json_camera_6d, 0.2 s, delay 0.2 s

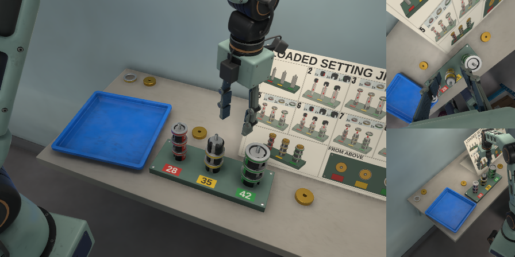R 99 -24 714, 0 71 70, 65 54 -54, 60. Base. Camera 653, 2 -72 -70
{"arm": {"position": [0.099, -0.024, 0.714], "rotation": [0.763, -0.454, 0.460, 0.646, 0.539, -0.540], "gripper": 0.060}, "base": [0.000, 0.000, 0.000]}

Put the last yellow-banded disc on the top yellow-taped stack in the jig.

{"arm": {"position": [0.036, -0.078, 0.768], "rotation": [0.728, -0.490, 0.479, 0.685, 0.518, -0.513], "gripper": 0.060}, "base": [0.000, 0.000, 0.000]}
